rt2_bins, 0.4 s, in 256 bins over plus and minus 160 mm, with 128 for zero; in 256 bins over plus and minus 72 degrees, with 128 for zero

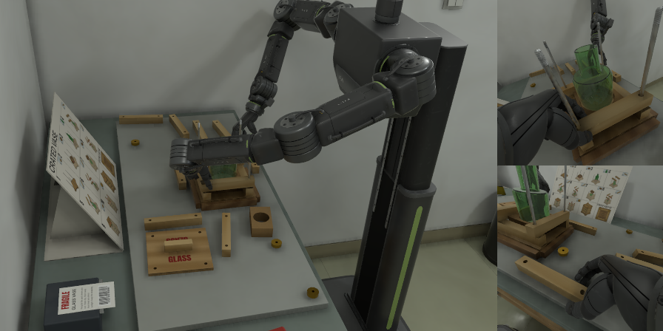R 342 -238 879, -13 47 -87, 99 4 -12, 36, tips 12 15 104, 20 64 106, 5 64 105, -8 34 56, -18 33 50. L 519 18 929, -41 0 -91, -1 100 0, 17, tips 13 -23 105, 19 -52 106, 6 -52 106, -9 -36 47, -18 -35 43. Base. Camera 770 1274 1788, -24 -82 -53, -97 25 5

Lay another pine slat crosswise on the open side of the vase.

0 128 128 128 128 128 128 162 129 131 128 128 124 128 128 125 128 128 128 128 128 128 128 128 128 128 128 128 128 249 126 136 131 129 123 130 128 126 128 128 128 128 128 128 128 128 128 128
